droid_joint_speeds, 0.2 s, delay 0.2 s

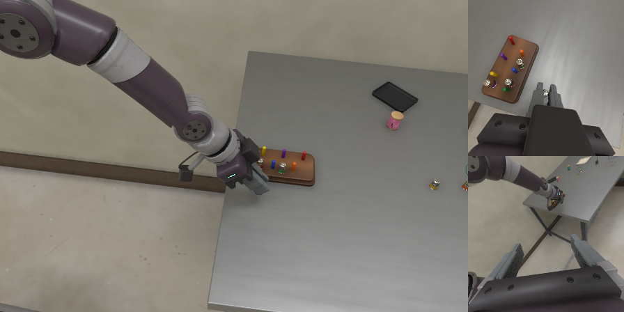R joints -17 -11 31 139 -55 -47 -144, 333 34 272, 43 76 -50, 76 -60 -25, 94. L joints 15 58 18 64 12 4 -13, 671 352 59, 58 14 -81, 24 -97 0, 13. Torso joints 710. Camera 682 -143 692, -9 66 -75, 98 19 5

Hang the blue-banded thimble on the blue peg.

[0.01, 0.00, 0.00, 0.00, -0.01, -0.01, 0.00, 0.00, 0.26, 0.31, -0.28, -0.46, -0.03, 0.49, -0.19, 1.00, 0.000]
